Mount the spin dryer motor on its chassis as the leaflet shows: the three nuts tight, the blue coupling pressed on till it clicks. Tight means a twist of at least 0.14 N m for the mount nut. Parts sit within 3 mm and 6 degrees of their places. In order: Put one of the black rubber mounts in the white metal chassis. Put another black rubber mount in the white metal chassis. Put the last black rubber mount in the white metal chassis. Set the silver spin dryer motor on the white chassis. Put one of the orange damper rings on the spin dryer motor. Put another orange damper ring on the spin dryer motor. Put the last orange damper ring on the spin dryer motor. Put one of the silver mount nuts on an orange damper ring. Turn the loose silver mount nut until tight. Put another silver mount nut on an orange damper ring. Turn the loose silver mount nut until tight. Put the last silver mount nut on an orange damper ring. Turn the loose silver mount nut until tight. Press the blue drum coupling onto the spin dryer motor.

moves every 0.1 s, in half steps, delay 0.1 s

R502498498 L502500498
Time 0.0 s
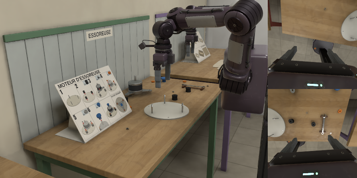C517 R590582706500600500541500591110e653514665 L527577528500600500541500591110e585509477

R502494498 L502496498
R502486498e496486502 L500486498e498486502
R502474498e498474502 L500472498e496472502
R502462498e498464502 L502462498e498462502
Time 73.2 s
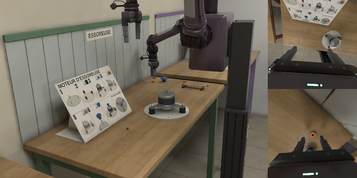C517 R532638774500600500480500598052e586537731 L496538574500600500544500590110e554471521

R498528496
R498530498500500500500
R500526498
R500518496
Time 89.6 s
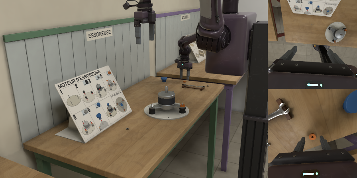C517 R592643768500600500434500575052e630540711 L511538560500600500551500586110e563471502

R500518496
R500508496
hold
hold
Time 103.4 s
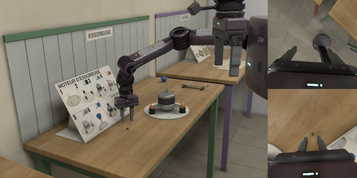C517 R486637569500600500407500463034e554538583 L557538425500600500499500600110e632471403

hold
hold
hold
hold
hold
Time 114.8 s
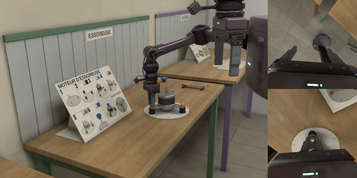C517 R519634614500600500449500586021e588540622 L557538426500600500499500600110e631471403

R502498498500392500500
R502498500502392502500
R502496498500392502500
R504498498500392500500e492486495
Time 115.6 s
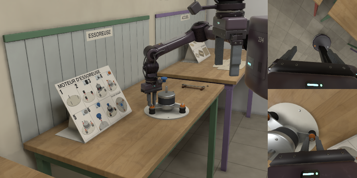C517 R520634614500600500420500440021e587535621 L557538426500600500499500600110e631471403

R504498498500392500500e492486495
R502498498500392500500
R500496498500392502500
R502498498500392500500
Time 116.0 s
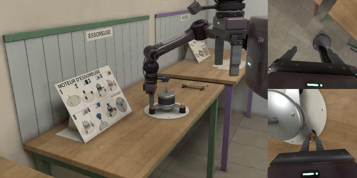C517 R520634614500600500491500400021e586533621 L557538426500600500499500600110e631471403

R502498500500392500500
R502498500500392500500
R502498498500392500500
R502496496500400500500
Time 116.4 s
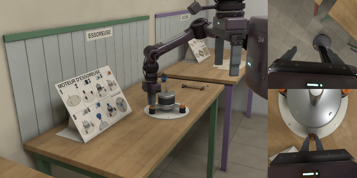C517 R520634614500600500567500426021e586531620 L557538426500600500499500600110e631471403

R502496498500418500500
R502498498500452502500
R504498498500484500500
R504498500500498500500
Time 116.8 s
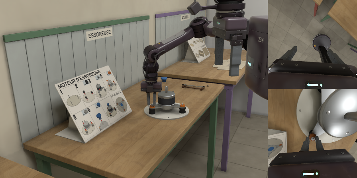C517 R519634614500600500597500476021e586530620 L557538426500600500499500600110e631471403

R500498498500500500479
R502498498
hold
hold
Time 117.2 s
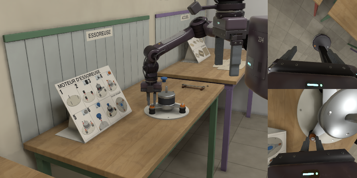C517 R520634614500600500597500478021e585530620 L557538426500600500499500600110e631471403

R502498498
hold
R500498498500506502500
R500498498500536502500
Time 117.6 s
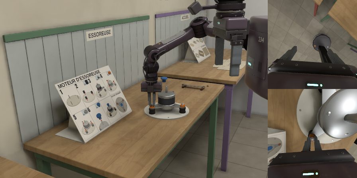C517 R520634614500600500597500477012e585530620 L557538426500600500499500600110e631471403

R500498498500570500500
R500498498500592500500
R500498498500604500500
R500498498500608500500
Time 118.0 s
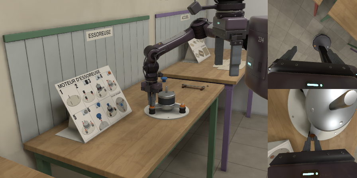C517 R520634614500600500577500436012e586531621 L557538426500600500499500600110e631471403

R500498498500608500500
R502498498500608500500
R502498498500608500500
R502498496500608500500e496504500
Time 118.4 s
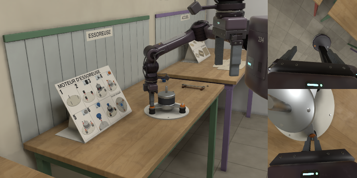C517 R520634614500600500504500400012e587535621 L557538426500600500499500600110e631471403

R502498496500608500500
R500498496500608500500
R500498496500608500500
R500498496500608500500
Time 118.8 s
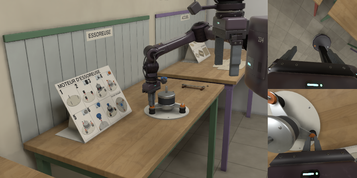C517 R520634614500600500429500429012e588536622 L557538426500600500499500600110e631471403

R500498496500610500500 L502500496
R501498494500610500500
R501498494500608500500e494506497
R499498494500608502500
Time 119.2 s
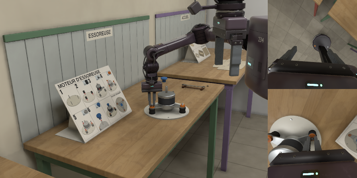C517 R520634614500600500400500506012e588539622 L557538426500600500499500600110e631471403

R499498494500608502500
R498498496500608502500
R498498496498608502500
R498498496500608502500e494504497
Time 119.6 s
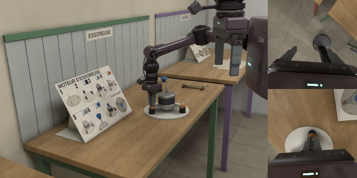C517 R520634614500600500437500578012e589541622 L557538426500600500499500600110e631471403

R498498496500608502500
R496498496500608502500
R496498496500608502500
R496498498500598502500
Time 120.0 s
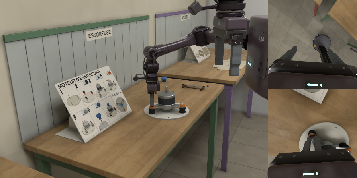C517 R520634614501600500515500599012e589542622 L557538426500600500499500600110e631471403

R496498498500582502500
R498498498500550502500
hold
hold
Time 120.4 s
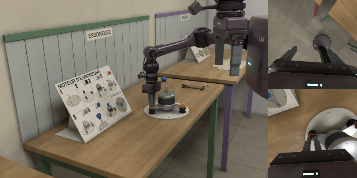C517 R520634614501600500568500574012e589544622 L557538426500600500499500600110e631471403

hold
R502498498500500500500
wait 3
R502498498500500500515
R502498498500500500509
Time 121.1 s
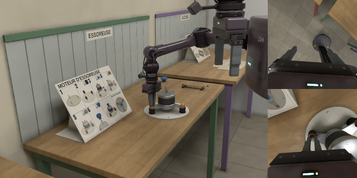C517 R520634614501600500569500573012e590544622 L557538426500600500499500600110e631471403

hold
hold
hold
hold
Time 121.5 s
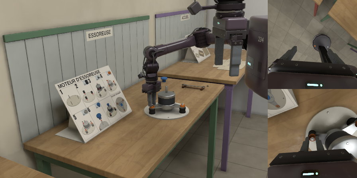C517 R520634614501600500569500573021e590544622 L557538426500600500499500600110e631471403

R502498498500486502500
R500498498500452502500
R498498498500422500500
R498498498502404500500
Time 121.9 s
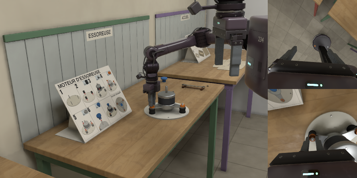C517 R520634614500600500549500587021e590543622 L557538426500600500499500600110e631471403

R502498500502396500500
R504498500500392500500
R502496498500390500500e492490497
R502498498500392500500
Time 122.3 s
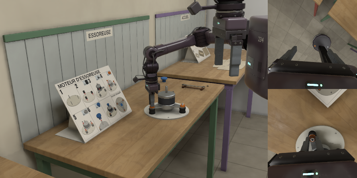C517 R520634614500600500471500596021e589543622 L557538426500600500499500600110e631471403

R500498498500392502500
R502498498500392502500
R502496498500390500500e492490497
R502498498502390500500
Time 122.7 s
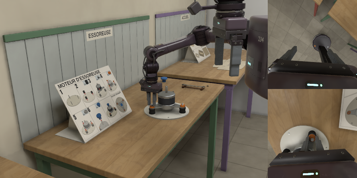C517 R520634614500600500410500543021e589541622 L557538426500600500499500600110e631471403

R502498498502392500500
R504498498500392500500
R502498498500392500500e490490497
R502498498500392500500
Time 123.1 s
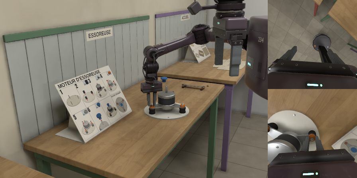C517 R520634614500600500408500462021e588539622 L557538426500600500499500600110e631471403

R500496498500392502500
R502498498500392500500
R502498498500390500500
R502498498500390500500e490488495
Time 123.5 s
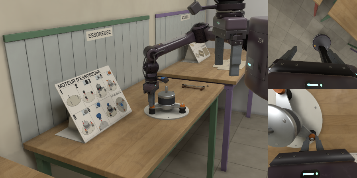C517 R520634614500600500466500406021e588537622 L557538426500600500499500600110e632471404

R502496498500392502500
R502498498500392502500
R502498498500392500500
R502498498500392500500
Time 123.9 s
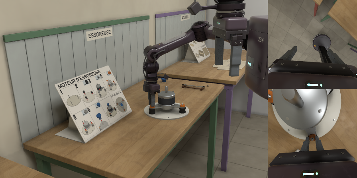C517 R520634614500600500547500412021e587535621 L557538426500600500499500600110e631471403

R502498498502396500500e490484495
R502498498502404500500
R500496498500426500500
R502498500500462500500
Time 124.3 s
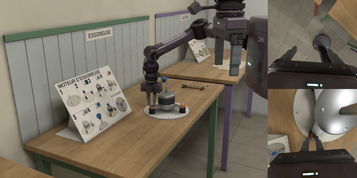C517 R520634614500600500595500468021e586532621 L557538426500600500499500600110e631471403

hold
hold
R504498498500502500479
hold
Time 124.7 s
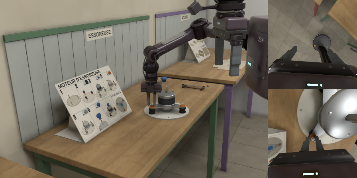C517 R520634614500600500597500478021e586532621 L557538426500600500499500600110e631471403

hold
hold
hold
hold
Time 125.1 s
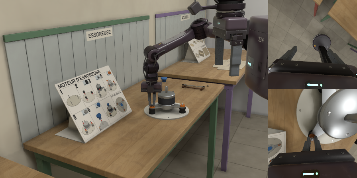C517 R520634614500600500597500477012e586532621 L557538426500600500499500600110e631471403

R500498498500512500500
R500498498500546500500
R500498498500578502500
R500498498500596502500
